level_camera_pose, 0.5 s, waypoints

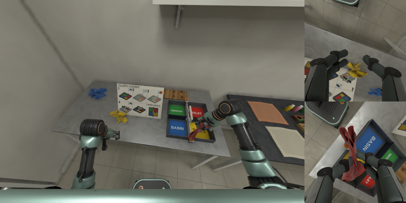R 307 595 308, -21 97 9, -56 -20 80, 1, tips 0 -9 144, 12 9 146, -12 8 146. L -250 622 249, 0 98 21, -98 4 -17, 32, tips 0 25 146, 12 -24 147, -12 -24 147. Base. Head 0 49. Camera 1640, 0 75 66, 100 0 0
R577649327479597509444480580001t500500500i500500500m500500500 L438655312500598521402504483032t500500500i500500500m500500500 B500500500 E500500

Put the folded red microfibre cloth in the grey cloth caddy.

R577649327479597509444480580000t500507497i500495498m500494498 L437656312500598521402504483032 B499391512
